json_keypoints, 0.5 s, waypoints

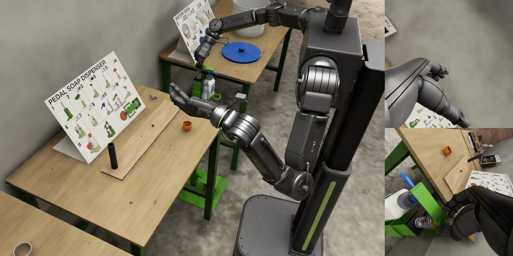R 576 -357 961, 31 -4 -95, 13 99 0, 21, tips 13 21 104, 21 56 105, 6 55 105, -8 36 47, -18 35 43. L 429 366 1350, 55 -82 16, -83 -56 -6, 81, tips 13 10 103, 18 -89 104, 3 -89 105, -11 -90 102, -24 -88 86. Base. Camera 208 1167 1934, 19 -72 -67, -96 -27 3
{"right": {"points": [538.5, -352.8, 1075.2, 573.4, -377.7, 961.2, 578.7, -336.7, 961.4], "thumb": [13.2, 21.4, 104.5], "index": [20.5, 55.5, 105.4], "middle": [5.7, 55.1, 104.9], "ring": [-8.2, 35.9, 46.8], "little": [-18.3, 34.7, 42.7]}, "left": {"points": [363.1, 464.8, 1330.8, 387.1, 338.0, 1347.1, 470.2, 394.4, 1353.1], "thumb": [12.6, 10.3, 103.3], "index": [17.8, -89.0, 104.3], "middle": [3.3, -89.5, 105.3], "ring": [-10.6, -90.1, 102.1], "little": [-23.7, -87.9, 85.7]}, "base": [0.0, 0.0, 0.000]}

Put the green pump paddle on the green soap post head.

{"right": {"points": [538.9, -353.0, 1074.1, 573.0, -383.4, 960.1, 579.7, -331.3, 960.3], "thumb": [13.2, 14.4, 104.6], "index": [20.6, 63.1, 105.5], "middle": [5.8, 62.8, 105.1], "ring": [-8.2, 34.9, 47.8], "little": [-17.9, 34.4, 43.0]}, "left": {"points": [363.6, 464.7, 1330.8, 387.6, 337.8, 1347.1, 470.6, 394.2, 1353.1]}, "base": [0.0, 0.1, 0.000]}
